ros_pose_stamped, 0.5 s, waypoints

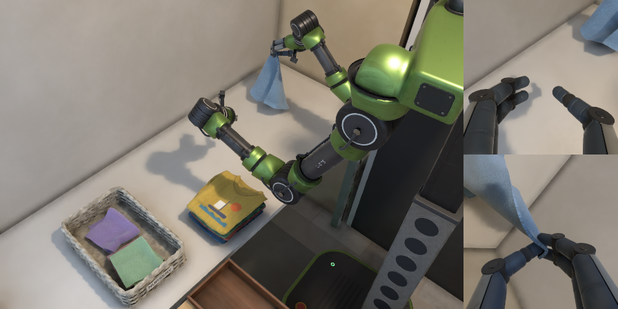R 659 -276 1104, 74 3 -67, 47 70 55, 0, tips 0 -5 141, 12 4 143, -12 4 144. L 650 75 1013, 56 -49 -66, -74 -65 -14, 33, tips 0 26 145, 12 -24 147, -12 -24 147. Base. Camera -140 978 2050, 44 -54 -72, -77 -64 1
right_pose: {position: {x: 0.6589, y: -0.2762, z: 1.1045}, orientation: {x: 0.350, y: 0.845, z: 0.170, w: 0.367}}
right_gripper: {position: 0.0000}
right_thumb: {thumb_x: 0.0000, thumb_y: -0.0049, thumb_z: 0.1412}
right_index: {index_x: 0.0115, index_y: 0.0036, index_z: 0.1433}
right_middle: {middle_x: -0.0115, middle_y: 0.0044, middle_z: 0.1437}
left_pose: {position: {x: 0.6499, y: 0.0751, z: 1.0131}, orientation: {x: 0.819, y: -0.402, z: 0.395, w: 0.107}}
left_gripper: {position: 0.0328}
left_thumb: {thumb_x: 0.0000, thumb_y: 0.0255, thumb_z: 0.1455}
left_index: {index_x: 0.0115, index_y: -0.0243, index_z: 0.1469}
left_middle: {middle_x: -0.0115, middle_y: -0.0245, middle_z: 0.1467}
base: {forward: 0.0000, left: 0.0000, turn_left: 0.000}

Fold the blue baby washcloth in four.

right_pose: {position: {x: 0.6579, y: -0.2141, z: 1.1479}, orientation: {x: 0.193, y: 0.906, z: 0.099, w: 0.364}}
right_thumb: {thumb_x: 0.0000, thumb_y: 0.0149, thumb_z: 0.1286}
right_index: {index_x: 0.0115, index_y: -0.0122, index_z: 0.1347}
right_middle: {middle_x: -0.0115, middle_y: -0.0134, middle_z: 0.1340}
left_pose: {position: {x: 0.6498, y: 0.0751, z: 1.0133}, orientation: {x: 0.819, y: -0.404, z: 0.394, w: 0.105}}
left_gripper: {position: 0.0327}
left_thumb: {thumb_x: 0.0000, thumb_y: 0.0256, thumb_z: 0.1454}
left_index: {index_x: 0.0115, index_y: -0.0244, index_z: 0.1468}
left_middle: {middle_x: -0.0115, middle_y: -0.0246, middle_z: 0.1467}
base: {forward: 0.0000, left: -0.0001, turn_left: 0.000}
